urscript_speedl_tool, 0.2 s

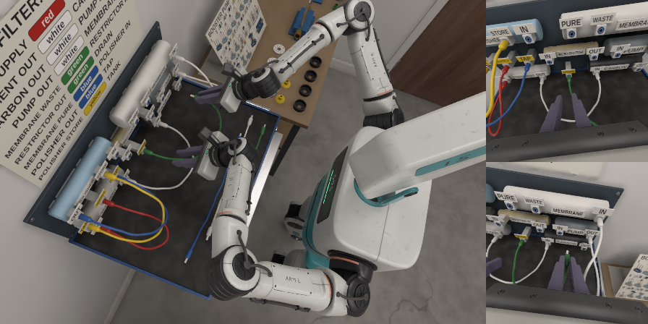R -46 860 560, -66 71 25, 36 0 93, 12. L -105 901 368, -68 70 21, 29 0 96, 24. Base. Camera 1030, 9 92 37, 100 -10 0

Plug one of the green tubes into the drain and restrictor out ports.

speedl(in_tool([-0.004, -0.066, -0.007, -0.01, -0.01, -0.01]), a=5) # right
rq_move(255) # right
speedl(in_tool([-0.102, -0.065, -0.061, 0.47, 0.00, -0.48]), a=5) # left
rq_move(208) # left
set_base([0.000, 0.000, 0.00])
